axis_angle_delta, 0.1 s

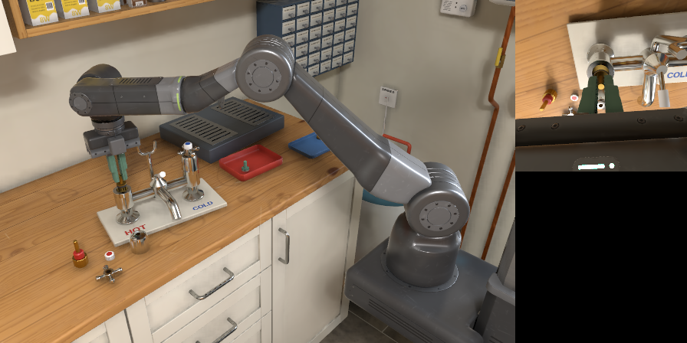R 639 398 139, 0 0 -100, -19 -98 0, 8. Camera -264 785 708, 63 -58 -52, -68 -73 -2

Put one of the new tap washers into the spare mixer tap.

position: 0.0 0.0 -0.3; rotation: 1.00 -0.06 0.03 0.1; gripper: 0.0
